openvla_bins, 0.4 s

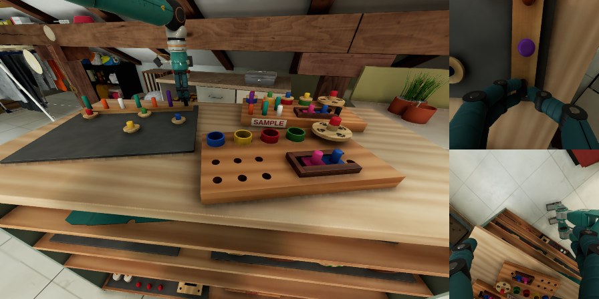R 386 -6 -156, 0 81 59, -85 31 -43, 126, tips 0 -75 146, 12 74 147, -12 74 147. L -151 -204 591, 0 81 59, -11 -59 80, 6, tips 0 12 145, 12 -12 147, -12 -12 146. Base. Head 46 36. Camera 239, 0 -81 -59

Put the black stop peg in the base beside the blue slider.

128 128 128 128 128 128 255 128 128 128 128 128 128 128 128 128 136 109 106 128 128 128 0 128 125 127 128 130 127 128 130 127 128 128 128 128 128
